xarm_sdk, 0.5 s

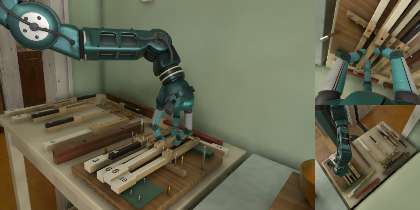R 248 -543 68, 4 -2 -100, 62 79 0, 23, tips 0 -11 153, 21 12 152, -21 12 153. Base. Camera -321 -524 358, 94 5 -33, 7 -100 6
arm.set_servo_cartesian([247.7, -542.8, 68.3, 179.8, 2.5, 141.9])
arm.set_gripper_position(135)
arm.move_thumb(0.0, -11.2, 153.2)
arm.move_index(21.1, 12.2, 152.4)
arm.move_middle(-21.3, 12.3, 152.6)
base.move(0.0, 0.0, 0.0)

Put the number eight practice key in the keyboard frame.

arm.set_servo_cartesian([247.9, -542.9, 68.8, 179.8, 2.5, 141.9])
arm.set_gripper_position(231)
arm.move_thumb(0.0, -18.7, 151.7)
arm.move_index(28.2, 16.5, 151.5)
arm.move_middle(-28.3, 16.5, 151.6)
base.move(-0.2, 0.0, 0.0)
